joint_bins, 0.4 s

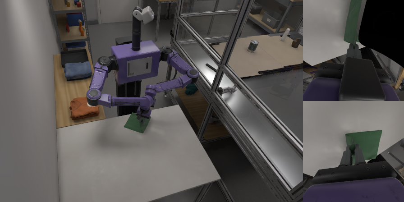R joints 79 35 90 107 45 111 75, 435 -92 109, -5 -7 -100, -61 -79 8, 14. L joints 82 23 83 116 -69 -96 85, 342 -14 104, -5 -7 -100, -61 -79 8, 4. Torso joints 757. Base. Camera 1357 -528 1329, -63 34 -70, 41 91 7

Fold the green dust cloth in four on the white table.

126 136 118 135 125 131 128 23 116 122 126 124 116 144 124 0 128 128 128 128
